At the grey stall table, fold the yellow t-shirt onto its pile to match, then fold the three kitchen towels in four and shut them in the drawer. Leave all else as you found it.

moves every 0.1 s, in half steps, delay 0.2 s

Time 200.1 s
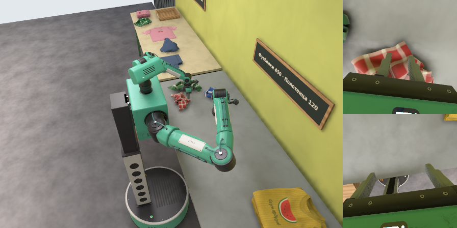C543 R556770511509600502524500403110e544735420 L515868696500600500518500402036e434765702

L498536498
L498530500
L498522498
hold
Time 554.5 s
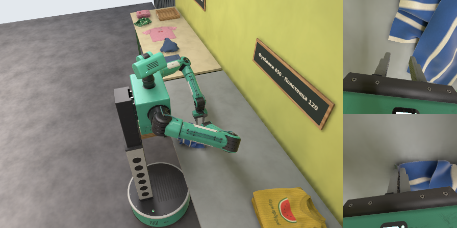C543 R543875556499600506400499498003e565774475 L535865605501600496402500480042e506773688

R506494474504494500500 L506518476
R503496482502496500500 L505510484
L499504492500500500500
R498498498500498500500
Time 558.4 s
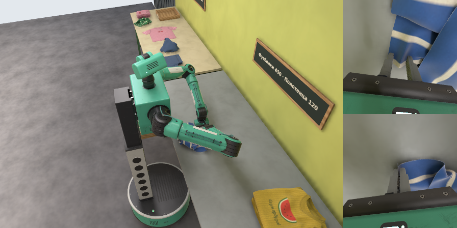C543 R545873549497600509400498491003e563771466 L537880597500600501401500484029e513782676

L498504500
hold
hold
L498504500500500500496
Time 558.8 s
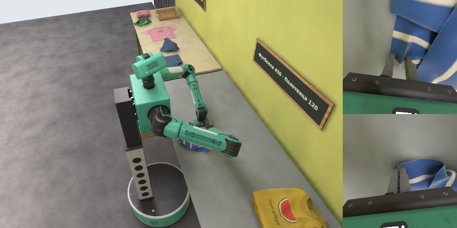C543 R545873549497600509400498491003e563771466 L537880597500600500401500484023e513782676

hold
L498502500500500500497
L498504500
L498504500500500500497
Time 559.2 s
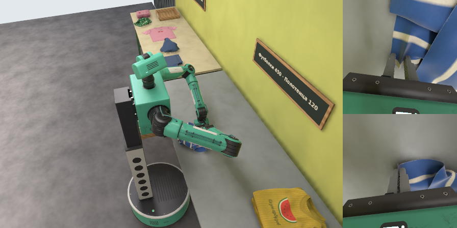C543 R545873549497600509400498491003e563771466 L537880597500600500401500484017e513782676

hold
hold
hold
L498504500500500500496
hold
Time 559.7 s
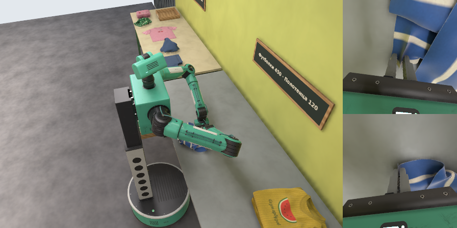C543 R545873549497600509400498491003e563771466 L537880597500600500401500484014e513782676

L498504500500500498497
hold
hold
hold
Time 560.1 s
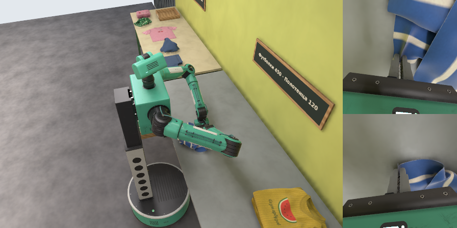C543 R545873549497600509400498491003e563771466 L537880597500600500401500484004e513782676

L498502500500500500495
hold
L498504500
hold
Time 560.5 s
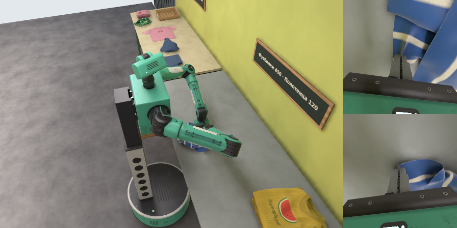C543 R545873549497600509400498491003e563771466 L537880597500600500401500484003e513782676

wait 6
R510492497498496498500 L503490508500496500500
R524484494494490498500 L507474518500494500500
R534474492490486497500e511462515 L512456523500492500500
R538468491490484497500e511456515 L516446527500490500500
R543458491490486497500 L520440531500492500500
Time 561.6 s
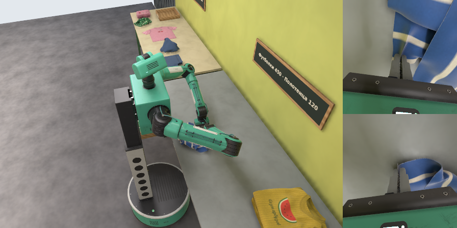C543 R547871548498600508401499487003e564769466 L538878598500600500402500482003e512781678

R549454489492488497500 L524440532502494500500
R549448489 L530440532
R549446491 L534440532
R547444491 L534442532
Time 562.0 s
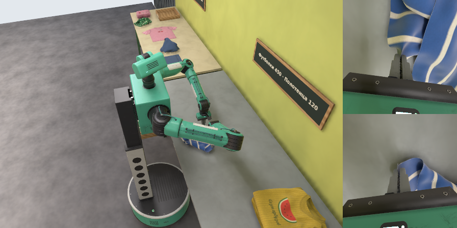C543 R556864546500600500402500478003e566760468 L542866605500600500403500477003e510773683

R548442493 L536442532
R546440495 L536440530e497458512
R542438497e497462490 L536438528e500470504
R538436497e497462492 L534436522e499464508
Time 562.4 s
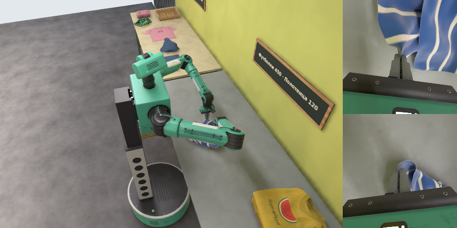C543 R567852544500600500403500477003e565752463 L550854611500600501403500477003e508766687

R536434500e496464494 L529436518e500462504
R534432502 L531430514
R532432504 L529432512
R532432506 L529432512
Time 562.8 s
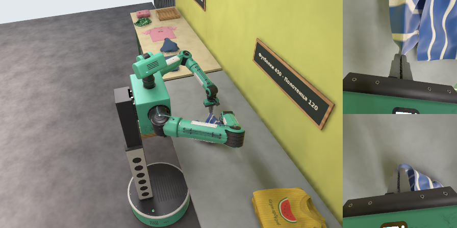C543 R575839544500600500403500477003e564744460 L558841616500600500403500477003e508757689

R532432504 L529432512
R530432504 L529430512
R528430504 L529428510
R526430504e496468506 L523428508e506464496
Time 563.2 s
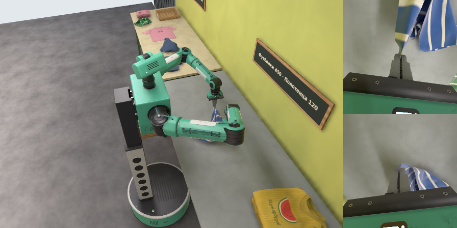C543 R582825544500600500403500477003e563738459 L564828619500600500403500477003e508751690

R522428502e496466506 L521428509e504464494
R518426503e496468504 L517426507e503466492
R514426503e494472504 L514426505e504470496
R512424503e494472504 L512424503e503468492
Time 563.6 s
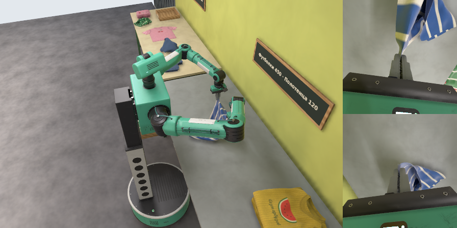C543 R588811545500600500403500477003e561731459 L570813621500600500403500477003e508744689

R510426501e494474506 L510424503e503468492
R510424503e494472506 L510424501e505468490
R510424503e495472508 L510424501e505470490
R508426501e495472508 L508424501e505470490
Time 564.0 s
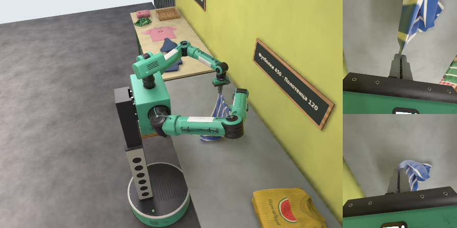C543 R591796546501600500403501477003e560724459 L573798622500600500403500476002e508737688

R508424501e495472508 L506424504e503470488
R506424500500500502500e495472510 L504424502e503468488
R502422500 L502424502e501466488
R500424500 L500422500
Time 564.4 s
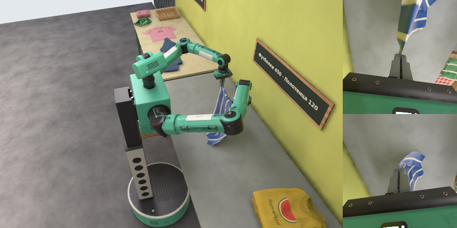C543 R594780546501600500403501477003e558718460 L575782622500600500403500477002e508730687

R498426500 L498424498
R498430500 L496430498
R498440500 L496440500
R498454500 L498452500
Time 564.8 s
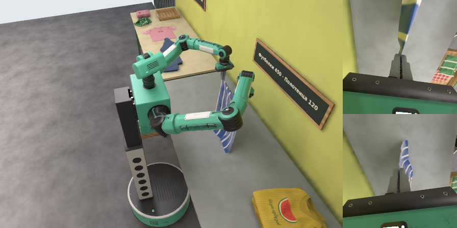C543 R594765546500600500403500477003e556712461 L576766622500600500403500477002e508723685

R498464500 L498466500
R498480500 L498482500
L498492500
hold
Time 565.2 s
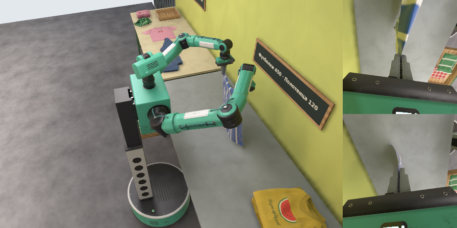C543 R594755546500600500403500477003e555708462 L576756622500600500403500477002e507719683

hold
hold
hold
hold
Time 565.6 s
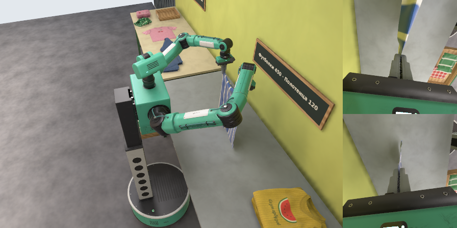C543 R594754546500600500403500477003e555708462 L576755622500600501403500477002e507718683

hold
hold
hold
hold
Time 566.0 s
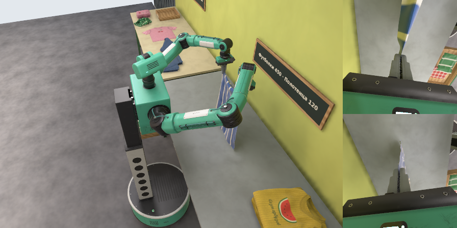C543 R594754546500600500403500477003e555708462 L576756622500600501403500477002e507718683

hold
hold
hold
hold
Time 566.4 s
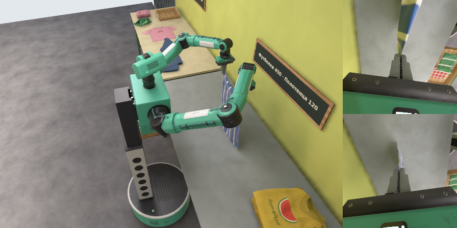C543 R594754546500600500403500477003e555708462 L576756622500600501403500477002e507718683

hold
hold
hold
hold
